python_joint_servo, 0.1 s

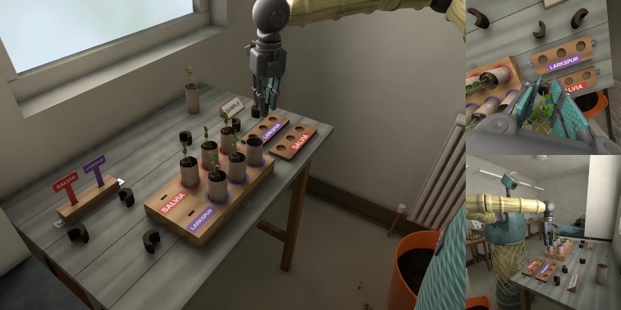R joints 110 53 74 112 101 86 -90, 684 -238 1008, 0 0 -100, -54 -84 0, 21. Torso joints 614. Camera 258 434 1451, 49 -61 -62, -78 -62 0
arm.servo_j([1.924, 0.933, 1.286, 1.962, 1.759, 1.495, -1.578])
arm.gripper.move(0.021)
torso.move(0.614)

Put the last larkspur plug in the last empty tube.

arm.servo_j([1.925, 0.897, 1.302, 1.988, 1.772, 1.494, -1.691])
arm.gripper.move(0.020)
torso.move(0.613)
